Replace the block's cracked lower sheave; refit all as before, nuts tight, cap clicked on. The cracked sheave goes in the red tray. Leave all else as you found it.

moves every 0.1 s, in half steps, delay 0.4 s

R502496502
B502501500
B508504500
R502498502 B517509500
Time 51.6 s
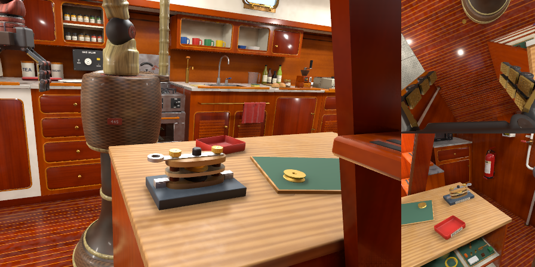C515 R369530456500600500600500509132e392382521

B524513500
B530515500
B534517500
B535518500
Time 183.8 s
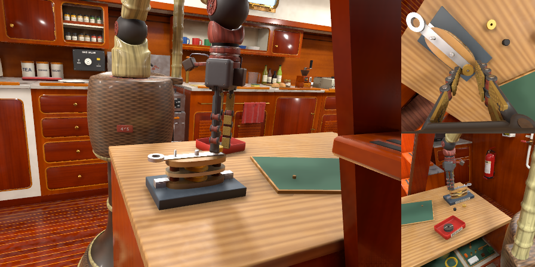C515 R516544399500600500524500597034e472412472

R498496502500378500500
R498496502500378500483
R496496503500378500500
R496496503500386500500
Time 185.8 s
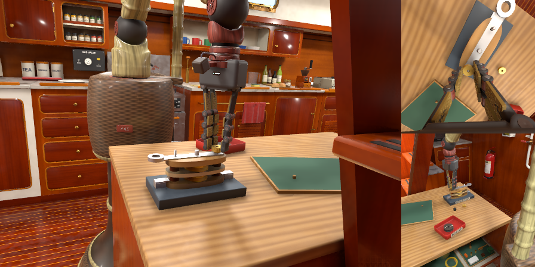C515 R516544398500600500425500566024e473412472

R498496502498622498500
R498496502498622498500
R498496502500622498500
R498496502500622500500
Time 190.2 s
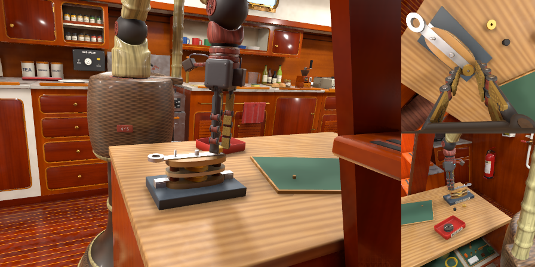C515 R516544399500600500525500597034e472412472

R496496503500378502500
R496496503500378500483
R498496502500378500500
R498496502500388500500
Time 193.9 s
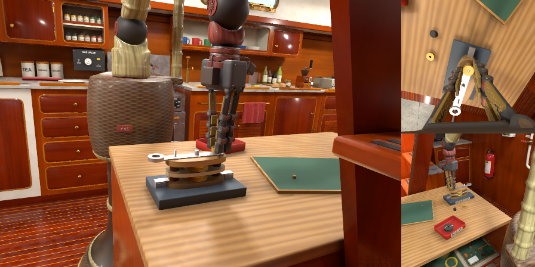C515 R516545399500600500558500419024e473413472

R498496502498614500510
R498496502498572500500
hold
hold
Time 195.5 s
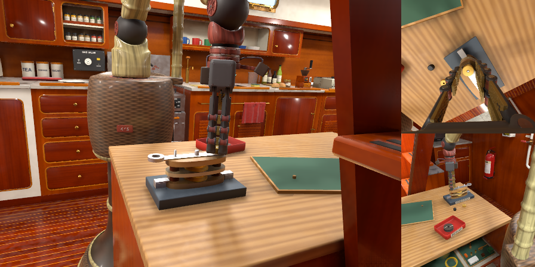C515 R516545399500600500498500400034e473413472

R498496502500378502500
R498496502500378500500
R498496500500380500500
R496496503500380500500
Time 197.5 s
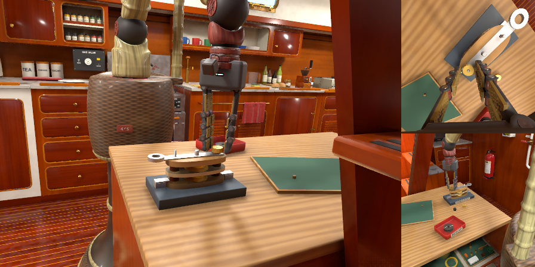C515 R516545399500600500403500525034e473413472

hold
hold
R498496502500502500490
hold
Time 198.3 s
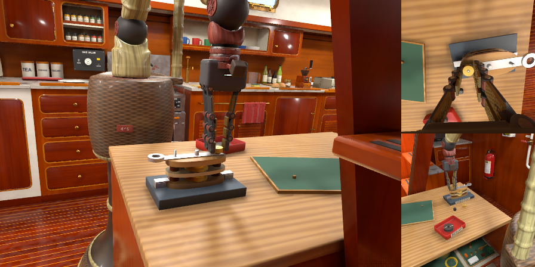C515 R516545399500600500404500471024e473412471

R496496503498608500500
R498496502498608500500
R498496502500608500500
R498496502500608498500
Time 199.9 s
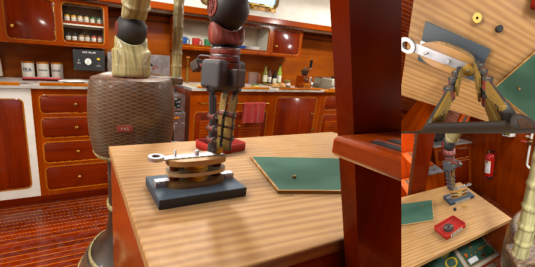C515 R516545399499600500573500568024e473413471

R500494500498610500500
R498494502500610500500
R498494502498604498513
R498496502498568498500
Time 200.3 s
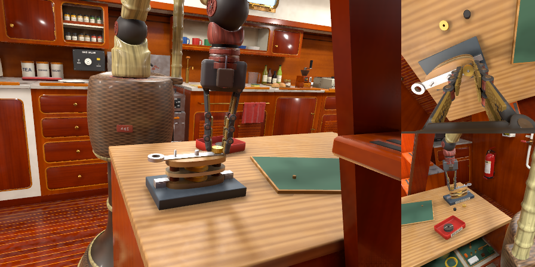C515 R516545399500600501600500495024e473412471

hold
hold
hold
hold
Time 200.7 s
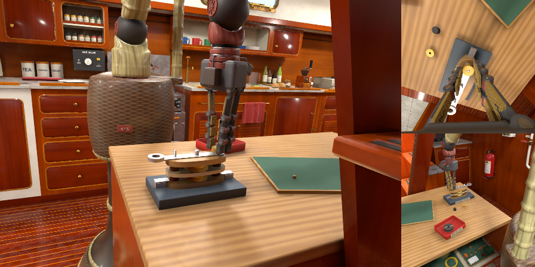C515 R516545399500600500568500426024e473412472

R496496503
hold
hold
hold
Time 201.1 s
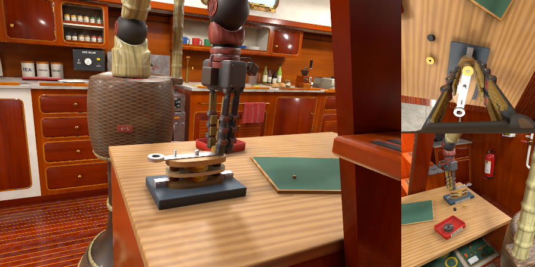C515 R516545399500600499559500419036e473412472

R498488502
R498480502500500500503
R497470504500492500500
R491466511500478500500
R479462527500450500500
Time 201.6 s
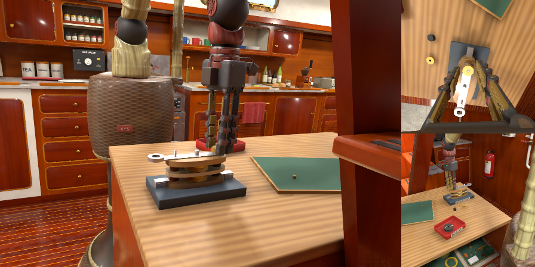C515 R516545399500600500559500419038e473412472

R466464545502422500500
R457476558502404500500
R454492565500400500500
R456512562500398500500
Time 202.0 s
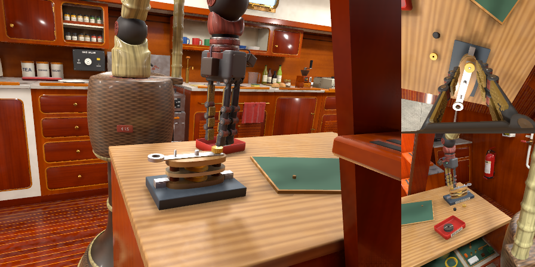C515 R515539400500600499568500427040e472409474

R459526558502398502500
R464544549502398502500
R471556540500398500500
R478564529500398500500
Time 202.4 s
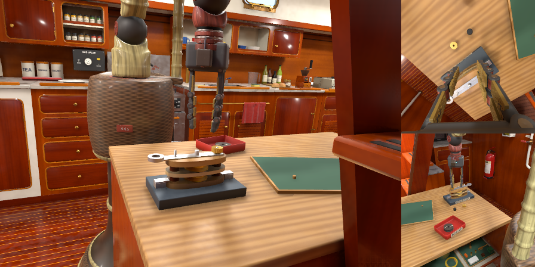C515 R506536412501600499599499487041e466400482

R485566520500402500500
R490560513500420502500
R495544507500442500500
R497522504500470500500
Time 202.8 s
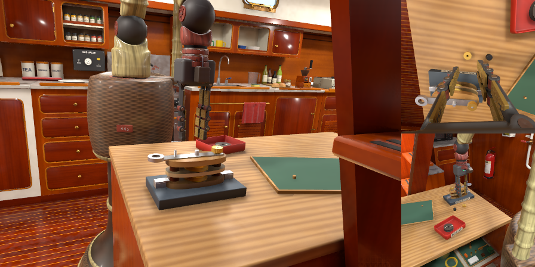C515 R500547422501600500581500559041e464399484

R496504503498490500500
hold
hold
R498514502
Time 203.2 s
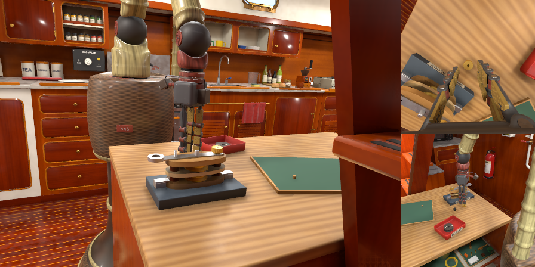C515 R498559424500600501540499592041e467406479

R498532502
R498534502
R498522500500500498500
R497510504
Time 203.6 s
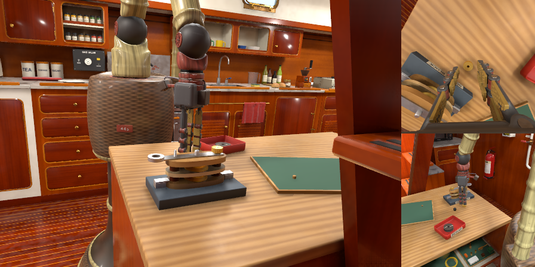C515 R498559424500600500539500592041e467406479

R497500504
hold
R498496502500500500476
hold
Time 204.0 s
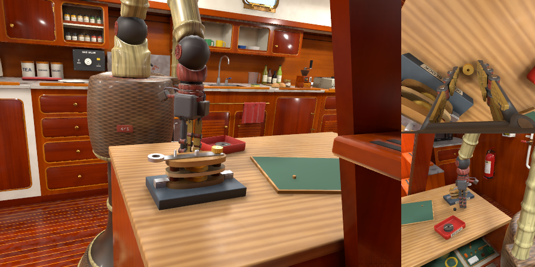C515 R498566424500600500539500592041e468410476

hold
hold
hold
hold
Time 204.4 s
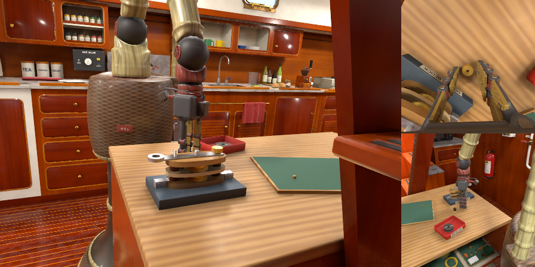C515 R498566424500600500539500592041e468411476

hold
hold
hold
hold
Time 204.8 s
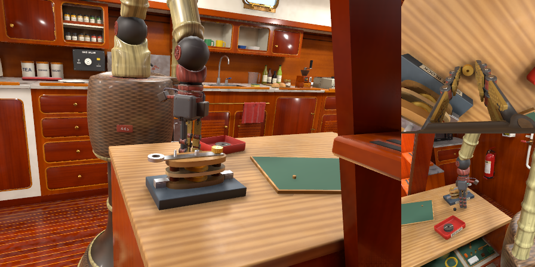C515 R498566424500600500539500592029e468411476

R498496502500500500490
hold
hold
hold
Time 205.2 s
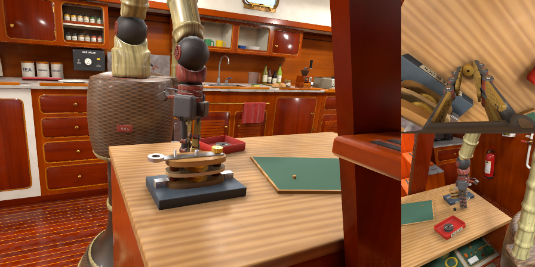C515 R498566424500600500539500592024e468411476

hold
R498492500
R498486500
R498476502
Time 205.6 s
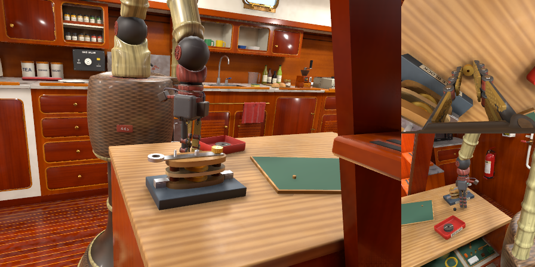C515 R498566424500600500539500592024e468411476

R498466502500498500500
R498446500500488500500
R497428496500470500500
R496420486500440500500
R493424477500414500500
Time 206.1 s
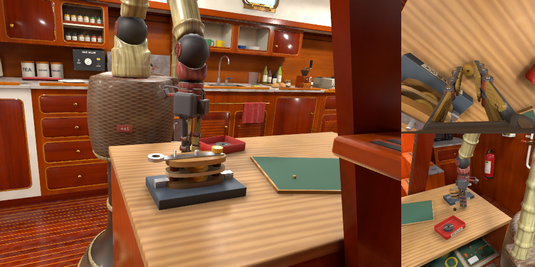C515 R498564424500600500539500592024e468409477

R491432465500400500500
R492440453500396500500
R490452443500396502500
R487462433500396502500
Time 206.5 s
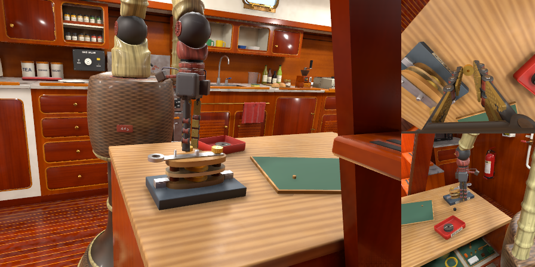C515 R498551423500600500516500599024e465401482

R487474429500396500500
R486486427500396500500
R486498427498398498500
R487506431498404498500
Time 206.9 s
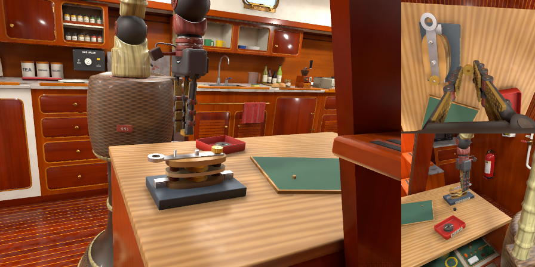C515 R497539413500600500444500583024e461398482

R489512449498430500500
R492514471498458500500
R495510491498482500500
R498502498498494498500
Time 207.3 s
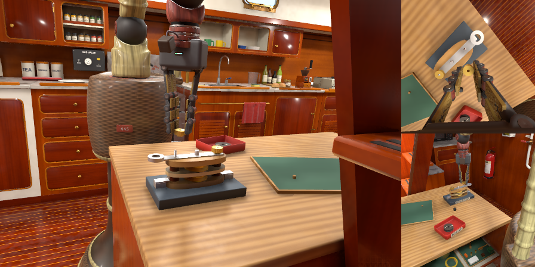C515 R494536397500600501402500521024e460404474

hold
hold
hold
R498500502
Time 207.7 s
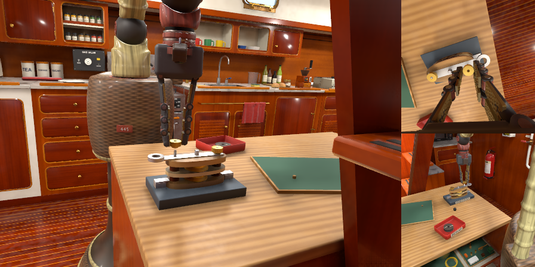C515 R493539389500600501401500486024e460409469

R498500502
R498502502
R498504500
R498506502
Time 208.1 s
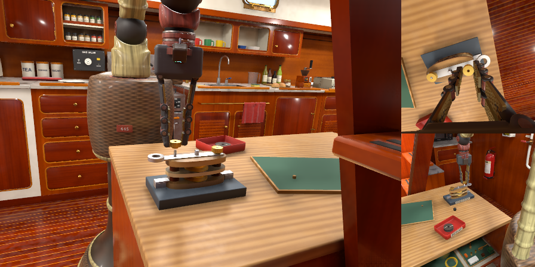C515 R493539389500600500401500485024e460409468

R498504502
R498500502
Re508508485
hold
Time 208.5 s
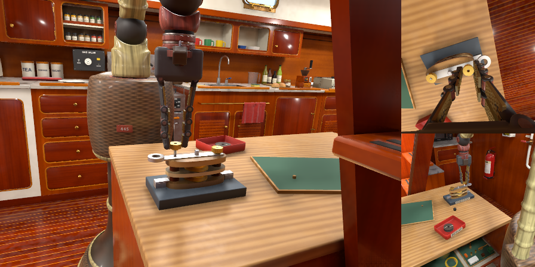C515 R493541388500600500401500485024e460410468

hold
R496502503
R496506503
R496506503
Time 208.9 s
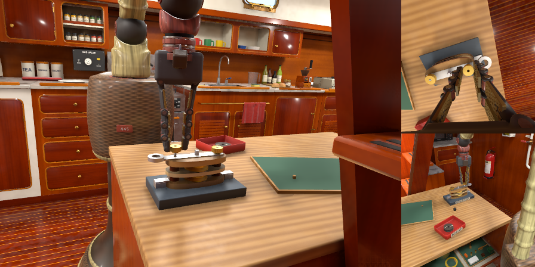C515 R493542388500600500401500485024e461410467

R498502502500508500500
R496500503500550500500
R496500503500594500500
R496500503500618500500
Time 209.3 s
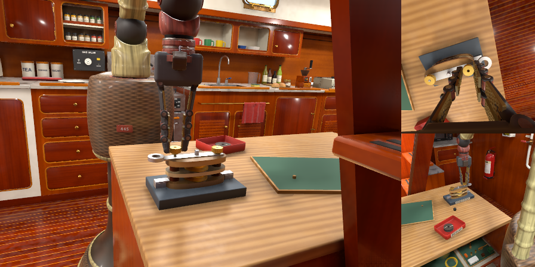C515 R493543388500600500401500485024e461411467

R496500503500622500500
R499500504500622500500
R499500504500622500500
R499500504500624500500
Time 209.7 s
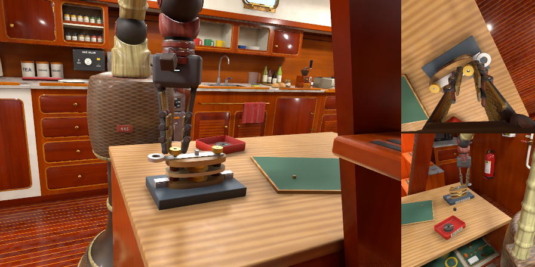C515 R493543388501600500402501520024e461411467

R499500504500624500500
R499500504500622500500
R499500504500622500500
R499500504500622500500
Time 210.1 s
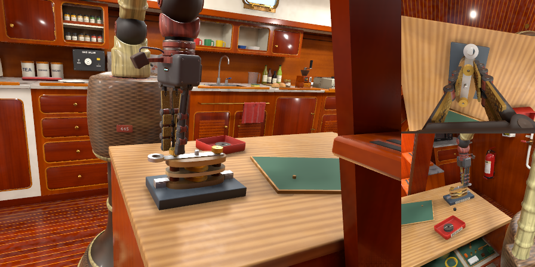C515 R493543388500600500454500589024e461411467

R499500504500624500500
R499500504500624500500
R498500502498622500500
R498498502498622500500
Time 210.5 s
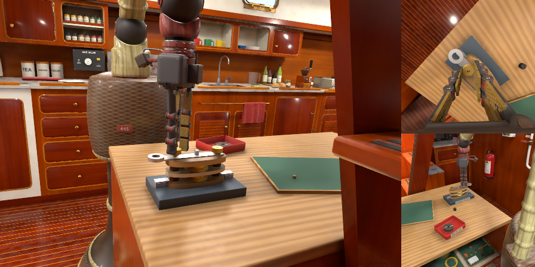C515 R493543388500600500541500591024e461411467

R498498502500622500500
R498498502500622500500
R498498502498622500500
R498498502498622500500
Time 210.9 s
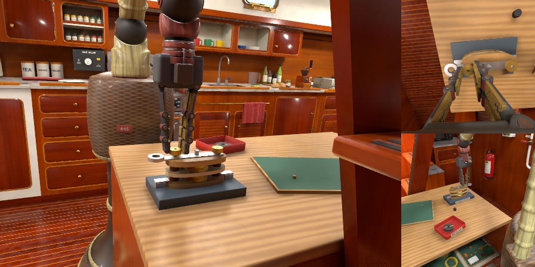C515 R493544389500600500597500525024e461411467

R498498502498622500500
R498498502500622498500
R496498503498622498500
R496498503498622500500
